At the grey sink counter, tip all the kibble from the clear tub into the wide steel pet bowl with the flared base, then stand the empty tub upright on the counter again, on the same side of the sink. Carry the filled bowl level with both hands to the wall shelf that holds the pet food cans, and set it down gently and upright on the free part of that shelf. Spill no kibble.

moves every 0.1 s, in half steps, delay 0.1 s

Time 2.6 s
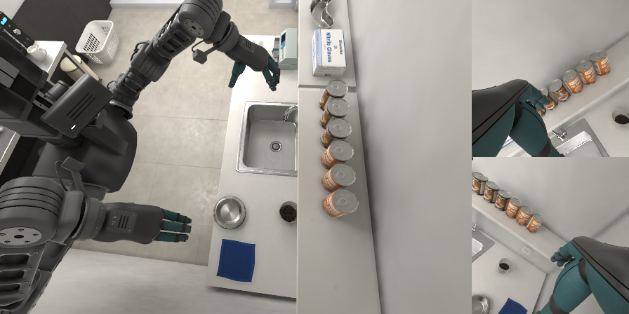C568 R453617262501600500599499489096t515488623i521606624m504606625r487607622e371628226 L506621351500600500401500510096t515512623i521394624m504394625r487393622e424631390

hold
B500500503
B502500512
B504500524
B506500536
B507500547
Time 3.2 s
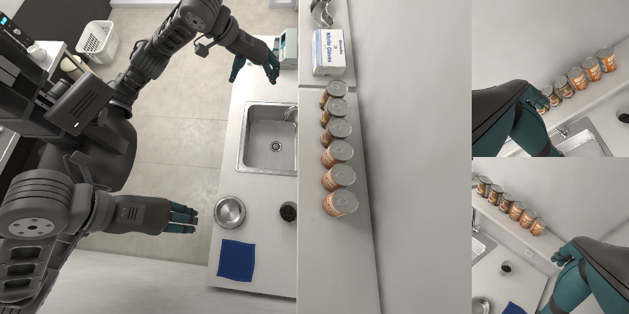C568 R457617266501600500600499493096t515488623i521606624m504606625r487607622e376628226 L506621358500600500400500506096t515512623i521394624m504394625r487393622e423631392

B509499557
B511499565
B512498572
B512497577
B513497580
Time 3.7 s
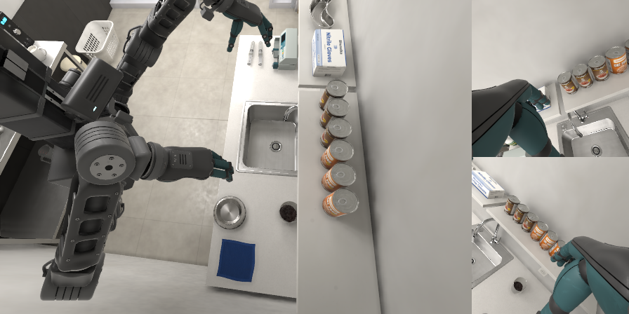C568 R477617292501600500599500516096t515488623i521606624m504606625r487607622e404628234 L504621392500600500401500483096t515512623i521394624m504394625r487393622e416632406

B513497581
B513495581
B512494578
B511494574
B509495568
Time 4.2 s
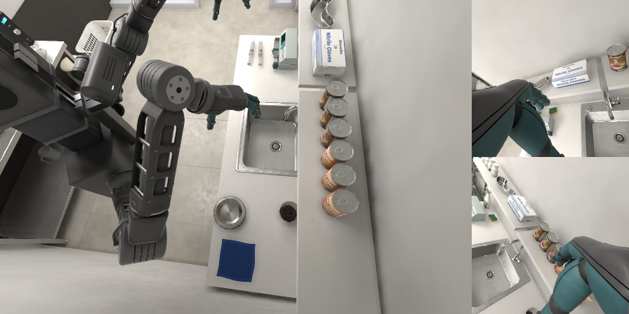C568 R492617328501600500590500543096t515488623i521606624m504606625r487607622e439628252 L490621432500600500410500456096t515512623i521394624m504394625r487393622e401632421

B508495560
B506495550
B505496539
B503498527
B502498515
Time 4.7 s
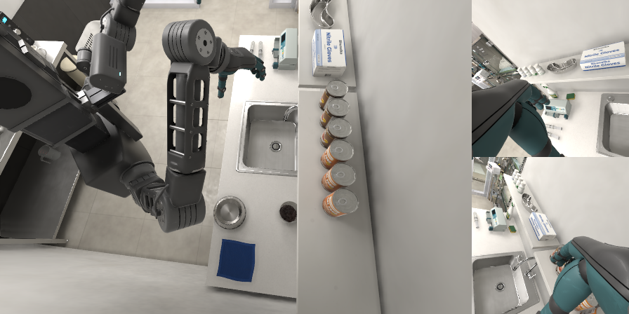C568 R496617353501600500580500559096t515488623i521606624m504606625r487607622e460628270 L474621454500600500420500440096t515512623i521394624m504394625r487393622e388631427

hold
hold
hold
hold
hold
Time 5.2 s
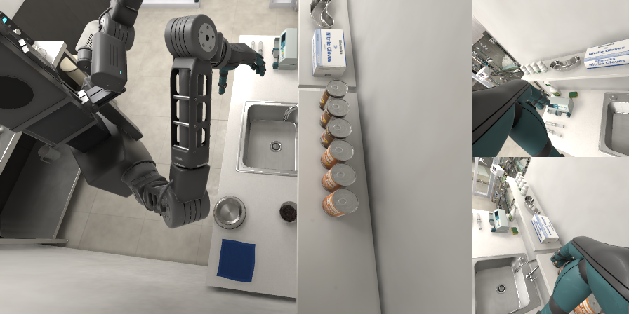C568 R497617354501600500579499561096t515488623i521606624m504606625r487607622e463628272 L473621456500600500421500439096t515512623i521394624m504394625r487393622e387631427

R506508501503500505500t500510501i500490501m500489500r500489500 L496506499
R512518504509500509500t500512501i500488501m500488500r500488500 L492514497498500498500
R519532507518502517500t500513501i500487500m500488500r500489500 L484524496497498495500
R525544510525502524500t500512500i500489500m500488500r500488500 L477534491493496493500
R533558511534502533500t500512500i500488500m500488500r500488500 L469548488491496493500
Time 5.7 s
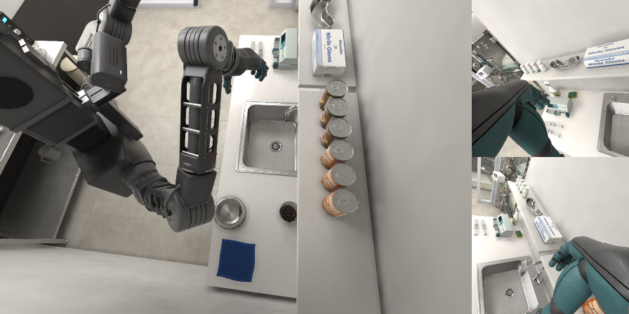C568 R499622356492599509580501560076t515501624i521591625m504593625r488594622e465631270 L471624455502600499422501438096t515512623i521394624m504394625r487393622e382633436

R536566515540504542500t500512500i500487500m500488500r500488500 L464556485491496491500
R538574516545506549500t500511500i500490500m500489500r500489500 L458566482490496488500
R538578518549510552500i500497500m500498500r500494500 L454572479490496488500e427550574
R534576515551512556500t500501500i500497500m500496500r500496500 L453578479490494488500e428550564
R528572514550514558500t500499500m500499500r500498500 L454578481490494488500e431550555
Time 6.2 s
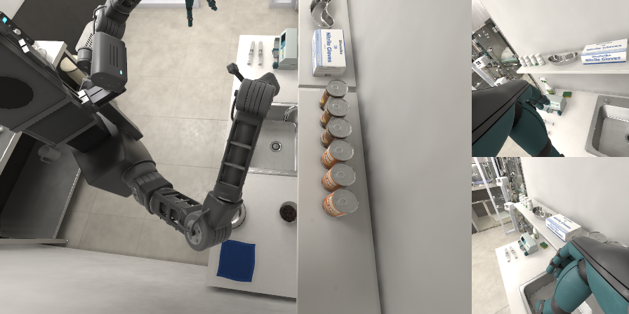C568 R507639361457578546581510558046t515517625i521577625m504579625r488578622e473649259 L461640451512599491425504434096t515512623i521394624m504394625r487393622e365644458

R521568509548514557500t501512498i500491499m500494499 L462578484490496488500e441552546
R512568504544516557500t500502500i500499500m500498500 L469580489489496490500e444550538
R504568499542518559500t500509498i500496499m500496499 L479584495491496491500
R499570496542518561500t499495500i500504500m500501500 L484584500493498493500
R493572491541518563500 L493586505493498493500
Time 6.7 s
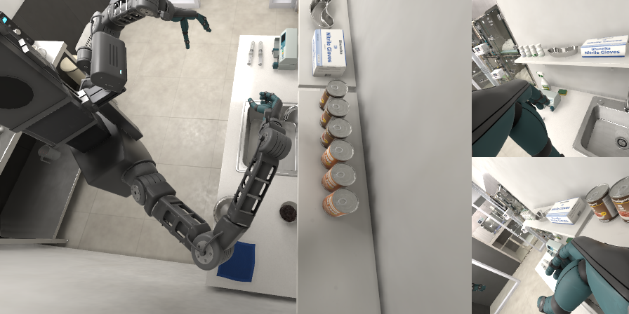C568 R510654364438523575578529555034t515523623i521572625m504574625r488576622e473670246 L453661448523596484428506431096t515512623i521394624m504394625r487393622e350657470

R488570488540518562500t500495501 L501586508493498493500
R484572488537518564500 L505588511495498495500
R480574487535518566500e457564461 L506588513497498495500e474536510
R479574489533518565500e458562468 L506590513497496495500
R479572491533516565500e460564472 L504590515495496495500
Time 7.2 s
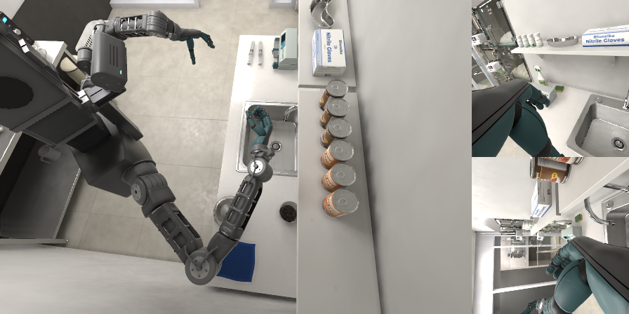C568 R507671361456463582563552558042t515518624i521575625m504575625r488576622e464688234 L454684450529594480430506429096t515512623i521394624m504394625r487393622e342669474

R486574488531518565500e460572482 L506588513495498495500
R492576487529520567500 L506588513495498493500
R502576486526520568500 L506590513495498493500
R512576488525520568500 L506590513497498493500
R522576485523520568500 L506588513497498495500
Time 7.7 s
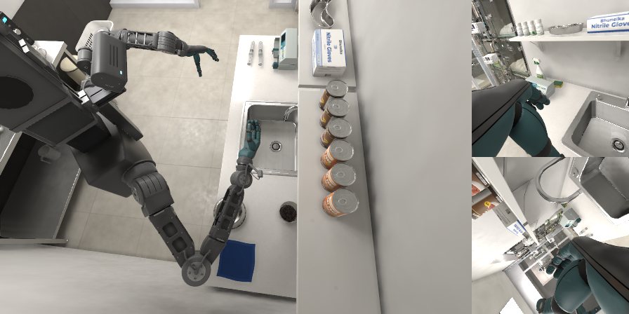C568 R507689358503429570538566565042t515518624i521575625m504575625r488576622e452709229 L456707454534591477432507427096t515512623i521394624m504394625r487393622e336679476

R529576484520522570500 L506588513495496495500
R529578484518522569500 L504588515495496493500e486530500
R524582485516522571500 L502590514497498493500e490528499
R512586488514520571500 L500588512497498495500e490532499
R501590490514518573500 L496588512497498495500e488532498
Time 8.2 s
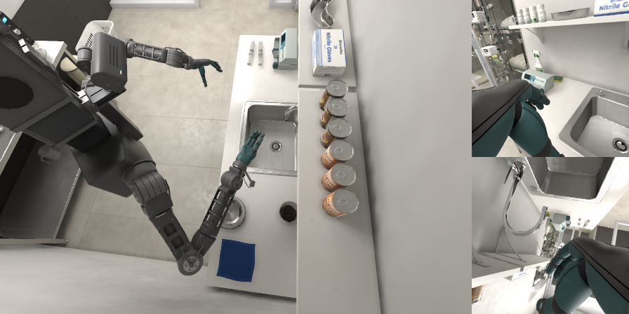C568 R516710353559438551508568573042t515518624i521575625m504575625r488576622e438733235 L457730457539589474434507426096t515512623i521394624m504394625r487393622e333688476

R489596494512516572500 L488586510497498495500
R478600499510514574500e448552535 L482584512497498495500
R467600501508512574500e451540531 L476582511
R459600504508508574500e458530526 L472582510498498498500
R447594506506506574500 L466584509
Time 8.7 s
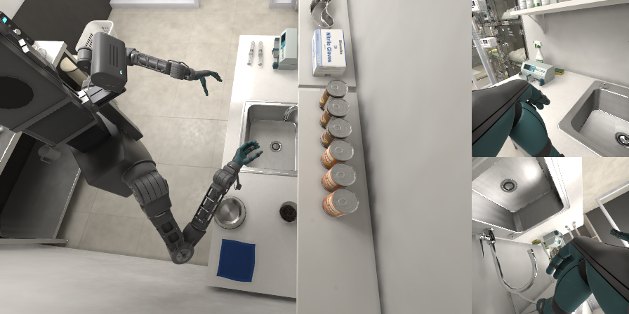C568 R512737352592485537476555580042t515518624i521575625m504575625r488576622e424748244 L453752460542587472435507425096t515512623i521394624m504394625r487393622e329696475

R436586507502504571500 L464584509
R424576511500500569500 L464582509498500498500
R413568512500498569500e485508506 L464580511
R403558514498494568500e487508506 L464582511498498498500
R396552517498492566500 L464580509
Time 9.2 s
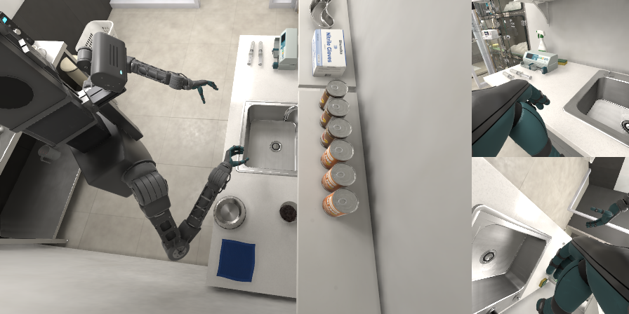C568 R493760354583542537450529581042t515518624i521575625m504575625r488576622e417751247 L444774463543586472435507424096t515512623i521394624m504394625r487393622e323704473

R401544516499492561500 L469576508
R409540515498492554500 L471568508
R426532511498494544500 L475556506e493518493
R442526510499494536500 L481544505498498498500e495512495
R458520508500496526500 L488530502e497510495
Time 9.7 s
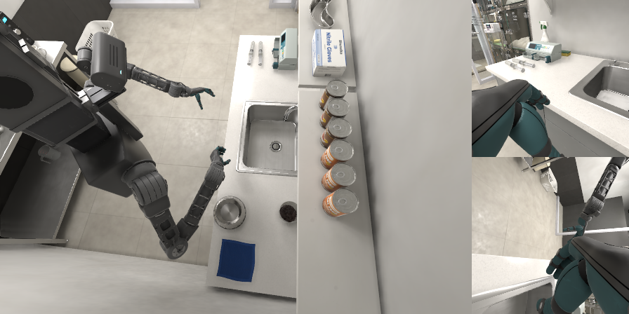C568 R468772359552576540437502577042t515518624i521575625m504575625r488576622e415752249 L437791464544585471436508424096t515512623i521394624m504394625r487393622e319710471

R473512506499498518500 L492522501
R486504502 L496510501
hold
hold
R502500500
hold
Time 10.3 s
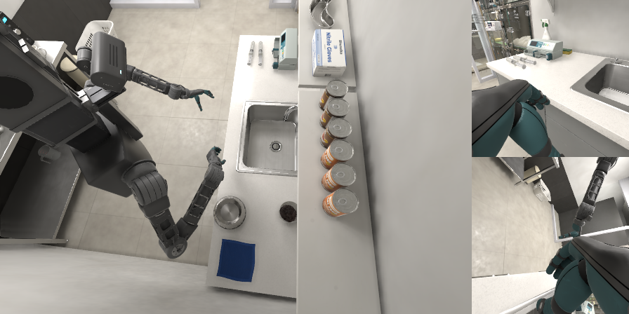C568 R463774359542581541436495576042t515518624i521575625m504575625r488576622e414753249 L435795465545584471437508423096t515512623i521394624m504394625r487393622e319712470

hold
B500500498
B501500492
B501499483
B502498473
B502498463
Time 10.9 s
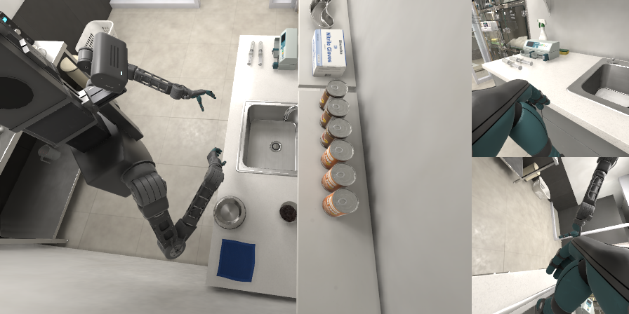C568 R464774358543581540437495578042t515518624i521575625m504575625r488576622e412753248 L438795464544585470435508424096t515512623i521394624m504394625r487393622e322712471

B503497455
B504497447
B505497440
B505496434
B506496428
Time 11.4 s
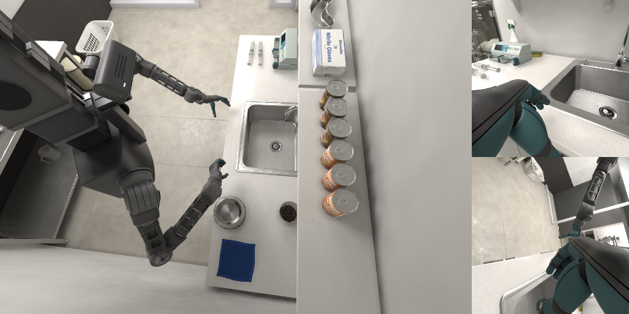C568 R468774338550581531454495588042t515518624i521575625m504575625r488576622e398753241 L464795447538584462422508438096t515512623i521394624m504394625r487393622e347712476

B507496423
B507496419
B507497417
B508497415
B508497414
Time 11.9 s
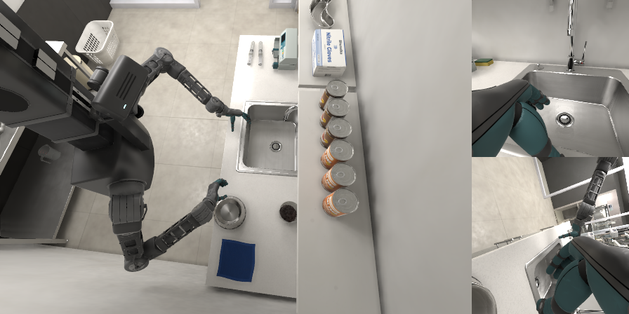C568 R468774312556581517478495597042t515518624i521575625m504575625r488576622e374753236 L491795418527584454408507460096t515512623i521394624m504394625r487393622e390712476

B509498415
B509499416
B508499419
B507499423
B507500428
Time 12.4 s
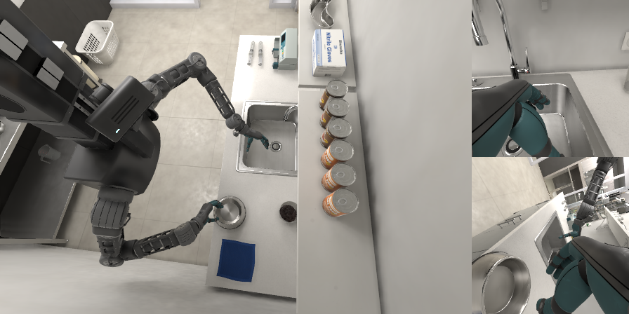C568 R459774281559581498511495599042t515518624i521575625m504575625r488576622e348753240 L516795374510584447401508493096t515512623i521394624m504394625r487393622e435712464

B507501433
B506501439
B505501446
B504501454
B503500463
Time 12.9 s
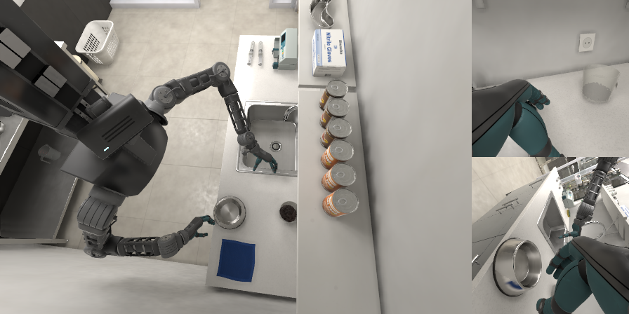C568 R447774264557581484533495594042t515518624i521575625m504575625r488576622e329753249 L523795342498584447401507515096t515512623i521394624m504394625r487393622e466712446

B502500472
B501501482
B501501491
hold
hold
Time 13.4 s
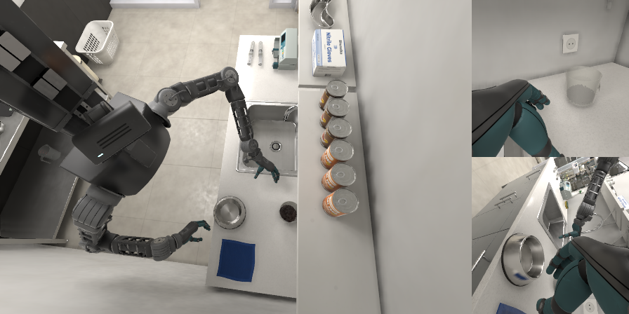C568 R442774259556581480540495592042t515518624i521575625m504575625r488576622e322753254 L524795331494585447403507522096t515512623i521394624m504394625r487393622e477712438

hold
hold
hold
L504500499496498501500
L513500496492498501500
L521500493486496502500
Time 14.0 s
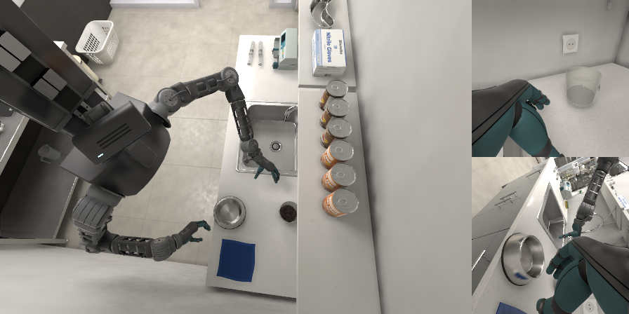C568 R443774259556581480540495592042t515518624i521575625m504575625r488576622e322753254 L525795331494584446403507522096t515512623i521394624m504394625r487393622e477712438

L532498488479492505500
L542498486471490506500
L549498483465488507500
L553500479461486506500
L556498478461486506500
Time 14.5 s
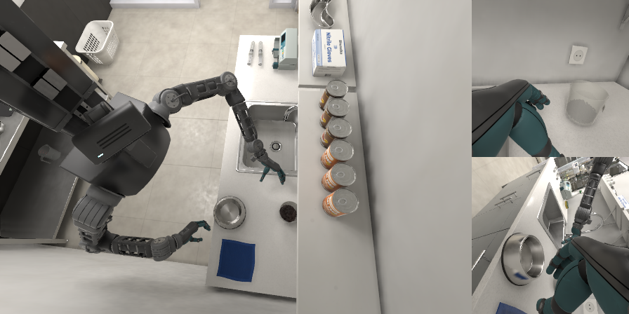C568 R443774259555581480540495592042t515518624i521575625m504575625r488576622e322753254 L534794327495570429401507514096t515512623i521394624m504394625r487393622e474720436

L555500480460486508500
L553498481463486507500
L545500484467486505500
L536500487473488504500
L527500492481492503500
